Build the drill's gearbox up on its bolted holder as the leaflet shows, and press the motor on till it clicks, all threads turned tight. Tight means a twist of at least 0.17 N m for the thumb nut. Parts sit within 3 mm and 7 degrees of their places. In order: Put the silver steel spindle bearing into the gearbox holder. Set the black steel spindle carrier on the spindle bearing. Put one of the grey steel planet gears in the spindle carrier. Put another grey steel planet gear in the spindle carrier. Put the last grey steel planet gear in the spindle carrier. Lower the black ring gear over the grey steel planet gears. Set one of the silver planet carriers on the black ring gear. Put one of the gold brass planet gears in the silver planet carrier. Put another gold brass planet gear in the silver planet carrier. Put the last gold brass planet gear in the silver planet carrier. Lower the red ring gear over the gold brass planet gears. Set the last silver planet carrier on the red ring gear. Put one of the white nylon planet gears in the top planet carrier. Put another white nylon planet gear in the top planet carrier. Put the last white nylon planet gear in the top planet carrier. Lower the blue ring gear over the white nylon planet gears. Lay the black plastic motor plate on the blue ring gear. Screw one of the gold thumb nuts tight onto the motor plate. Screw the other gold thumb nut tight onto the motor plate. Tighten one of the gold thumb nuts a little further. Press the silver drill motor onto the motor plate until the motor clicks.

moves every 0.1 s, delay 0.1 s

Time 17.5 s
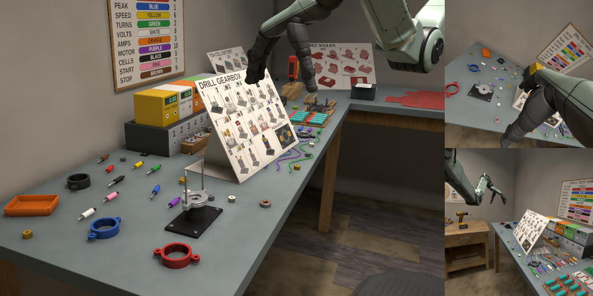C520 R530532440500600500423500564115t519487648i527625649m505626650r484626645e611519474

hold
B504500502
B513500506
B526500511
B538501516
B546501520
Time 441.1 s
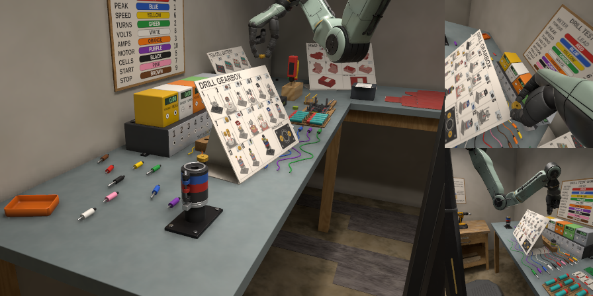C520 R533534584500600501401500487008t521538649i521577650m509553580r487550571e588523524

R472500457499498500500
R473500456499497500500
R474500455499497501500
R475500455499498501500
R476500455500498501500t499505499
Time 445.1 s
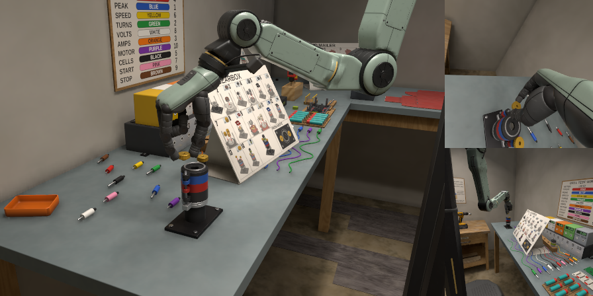C520 R482567429501600500407501463008t520538649i521577650m509553580r487550571e586532473

hold
hold
hold
R502503501
R503506501
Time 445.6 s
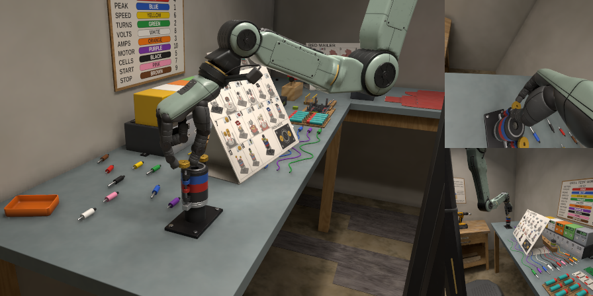C520 R482571429500600500407500463008t520538649i521577650m509553580r487550571e587533474

R502506501
R501505501500502501500
R500503500500513501500
R500501500500524500500
R500500500500529500500
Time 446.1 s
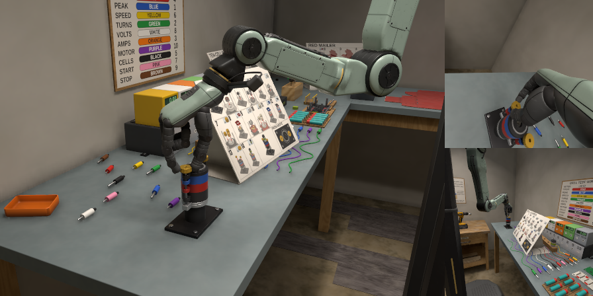C520 R483573429500600500402500482008t520538649i521577650m509553580r487550571e589533473

R500500500500530500500
R501500500500531500500
R501500500500532500500
R500500500501527500500
R500500501501514499500
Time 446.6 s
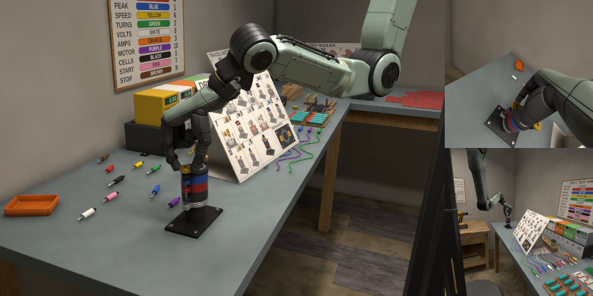C520 R483573429499600500408499538008t520538649i521577650m509553580r487550571e585532467

R500499501501504499500
hold
hold
R495501490t500503499i500497499
R491503480499500500500t500501500i500499500
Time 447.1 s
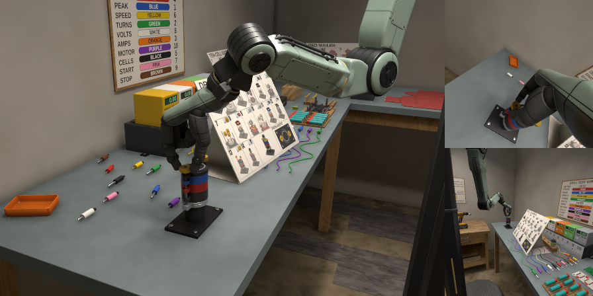C520 R483573428500600501409500542008t520538649i521576650m509553580r487550571e584531466

R497502481t501500500i500501500
R508501493t500496500i500503500m500500503r500499503
R517497517i500501500m499501504r500499505
R519495537m499502505r500499506
R505498536m500499506r500500505
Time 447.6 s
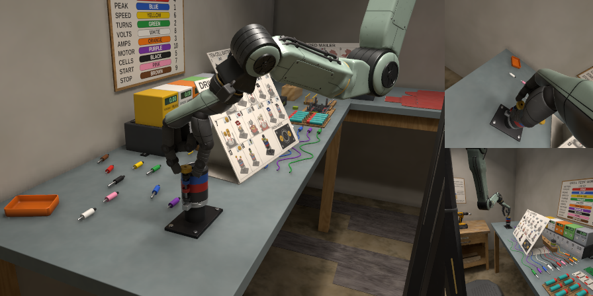C520 R485573427499600499409499541014t520536649i522585651m508554583r487549575e584531466

R487500518i500491498
R476502487i500498500
R477505463m500500502r500500501
R496503464
R514499482t508510499
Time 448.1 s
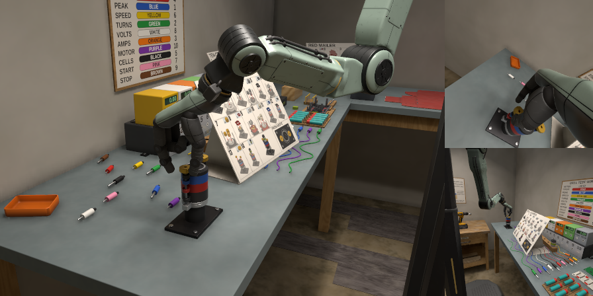C520 R480574424500600500409500542012t518533649i521576650m508552589r487549579e580530463

R525497514t502503500
R522495537t500501500
R504498537i499497499
R486500518i499491498
R476502486i500498499
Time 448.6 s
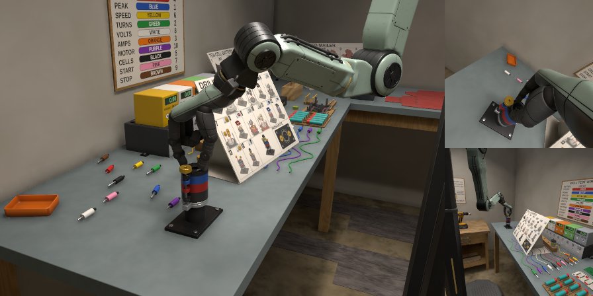C520 R485573435500600499409500542010t520536649i521577650m508553589r487549579e588532470

R479505463
R496503465i500501500
R514499482t509509499
R525498514t502503500
R522495537
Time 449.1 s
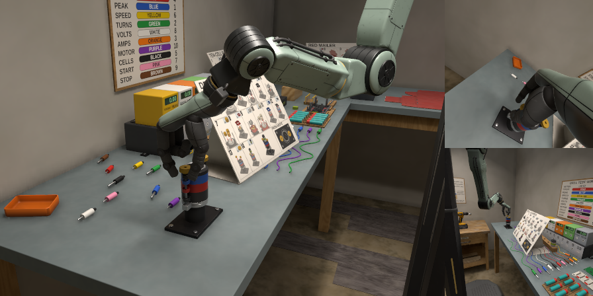C520 R484574423500600500409500542010t520536649i521576650m508553589r487549579e581530463

R504498537t499500500
R486500518i500491499
R476502486i500498500
R478505463
R496503465
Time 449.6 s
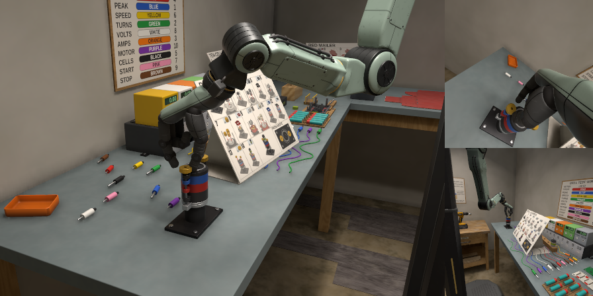C520 R480574427501600500409501542018t512527649i521576650m508553589r487549579e580530465

R514499482t509509499
R525498514t503503500
R522495537t501501500
R505498537t499500500
R486500518i500491498
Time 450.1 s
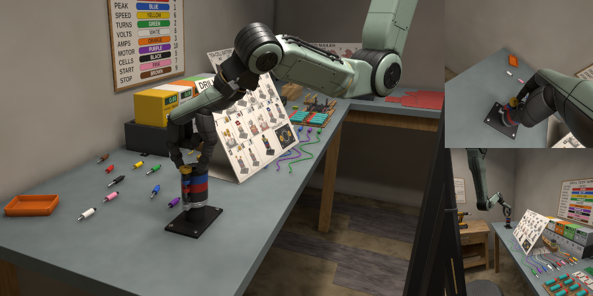C520 R486573434500600499409500541010t520536649i521578650m508553589r487549579e588532470

R475502486i500498499
R478505463
R497503465i500501500
R514499482t510510500
R525498514t503503500
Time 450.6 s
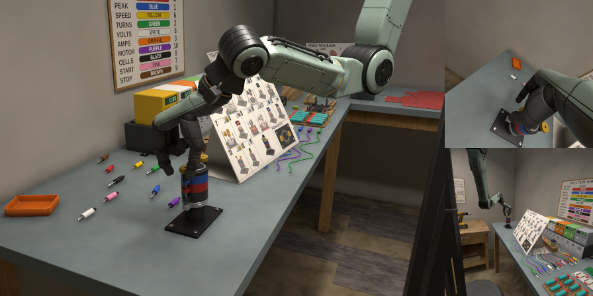C520 R481574423500600500409500542011t518534649i521576650m508553589r487549579e580530463

R522495537t501501500
R505498537t499499500
R487500518i500491499
R476502486i500498500
R478505463
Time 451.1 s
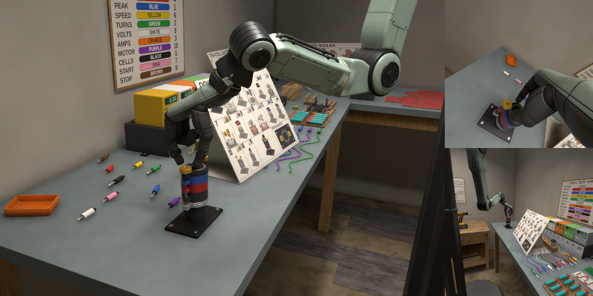C520 R483573434500600499409500542010t520536649i521576650m508553589r487549579e586532469

R496503465
R514499483t508509499
R525497514t502503499
R522495538t500501500
R505498537
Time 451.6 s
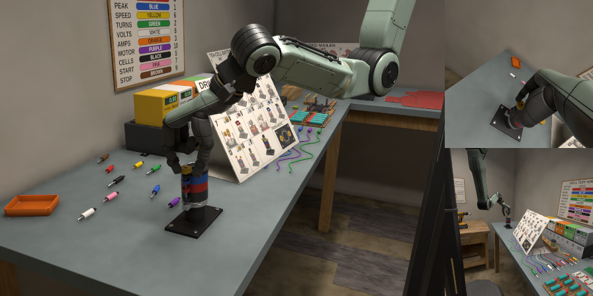C520 R485573427499600499409499541013t520536649i521585652m508553589r487549579e584531466

R487501518i500492498
R475502486i500499500
R478505463
R497503465
R514499482t509510499
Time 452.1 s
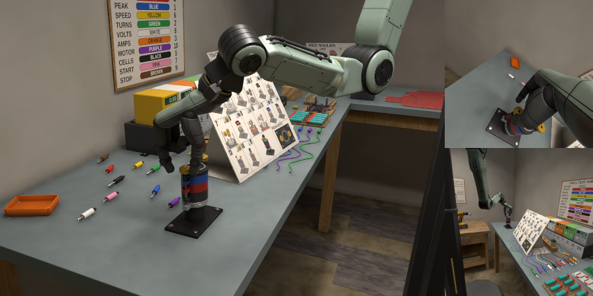C520 R480574424500600500409500542012t518533649i521577650m508553589r487549579e580530463

R524497514t503503499
R522495537t501501500
R505498537t499499500
R486501518i500491498
R475502486i500498500
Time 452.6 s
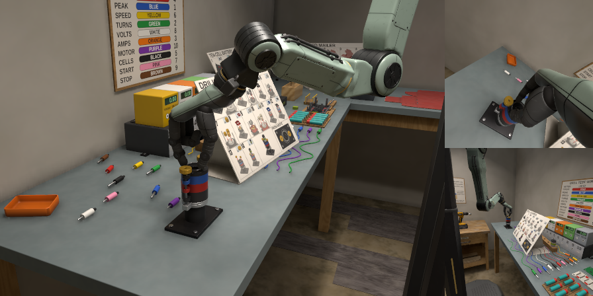C520 R485573435500600499409500542010t520536649i521578650m508553589r487549579e588532470

R478505463
R497503465i500501500
R513500479t510510499
R515500492t503503500
Rt500501500
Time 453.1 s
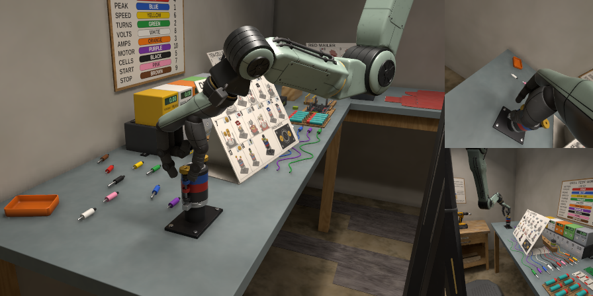C520 R483574422500600500409500542009t521536649i521577650m508553589r487549579e582530463

hold
hold
hold
hold
R511497522
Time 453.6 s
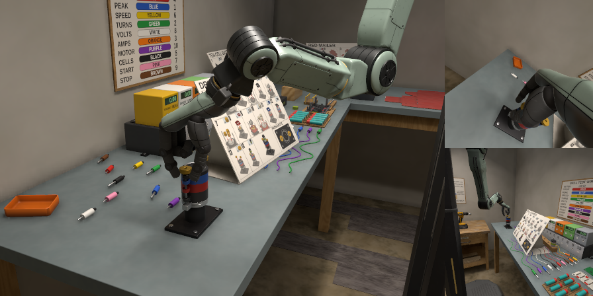C520 R483574421500600500409500542010t520536649i521577650m508553589r487549579e582530463

R517495541
R504498538
R487501518i500491499
R477502487i500498500
R479504463501500500500
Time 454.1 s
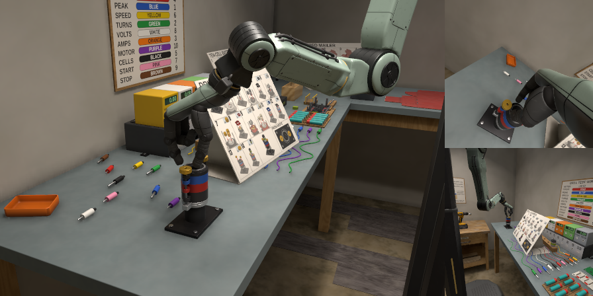C520 R483573434500600499409500542009t519536649i521576650m508553589r487549579e586532469

R496503464
R513501481t510509499
R525498514t503503500
R522495538t501501500
R505498537t499500500
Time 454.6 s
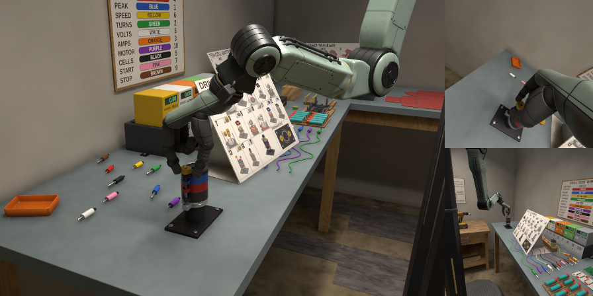C520 R485573427499600500409499541013t520536649i521585652m508553589r487549579e584531466

R487500517i500492498
R475502486
R478505463i499500500
R497503465i500501500
R514501482t511509499
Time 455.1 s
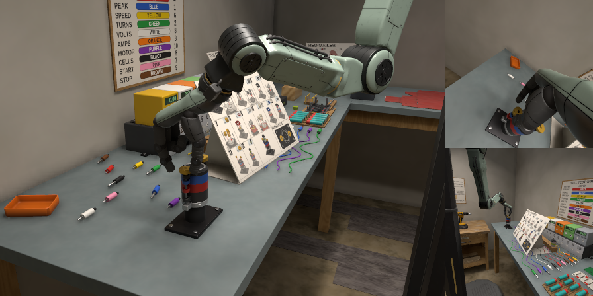C520 R480574424500600500409500541012t517533649i521577650m508553589r487549579e580530463

R524498514t503503500
R522495537t501501500
R505498537t499500500
R487501518i499492499
R475502486i499498500
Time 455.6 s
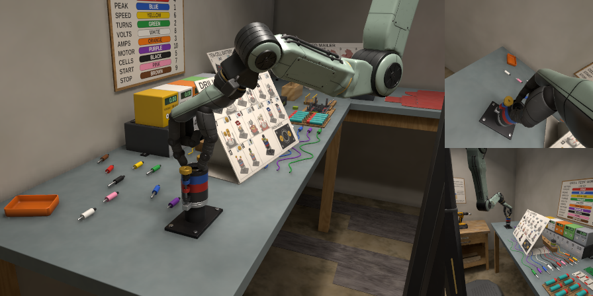C520 R485573435499600499409500541010t520536649i521578650m508553589r487549579e588532470

R478505463
R497503465
R514501482t511509500
R524498514t503503500
R522495537t501501500
